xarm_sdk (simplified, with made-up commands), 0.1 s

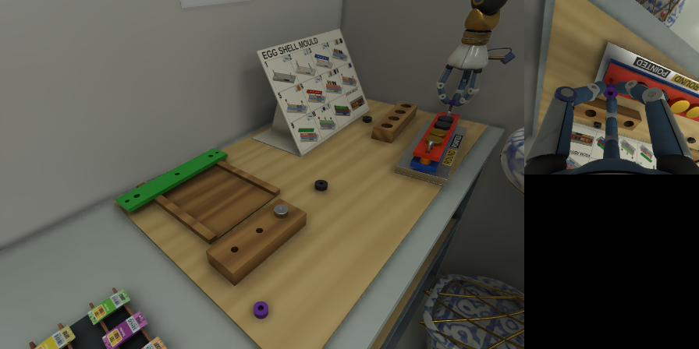R 386 -95 115, 2 0 -100, 2 100 0, 18, tips 0 -18 146, 13 8 146, -15 9 146. Base. Camera 204 861 425, 60 -58 -55, -72 -69 -5
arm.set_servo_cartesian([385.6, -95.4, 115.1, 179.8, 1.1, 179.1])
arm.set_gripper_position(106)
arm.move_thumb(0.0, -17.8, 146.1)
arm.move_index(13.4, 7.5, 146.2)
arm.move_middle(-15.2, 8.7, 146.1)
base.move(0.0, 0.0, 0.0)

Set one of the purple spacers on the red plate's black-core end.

arm.set_servo_cartesian([385.7, -95.4, 109.7, 179.8, 1.2, 179.0])
arm.set_gripper_position(18)
arm.move_thumb(0.0, -12.1, 144.1)
arm.move_index(6.4, 3.3, 142.3)
arm.move_middle(-8.8, 4.1, 143.0)
base.move(0.0, 0.1, 0.0)
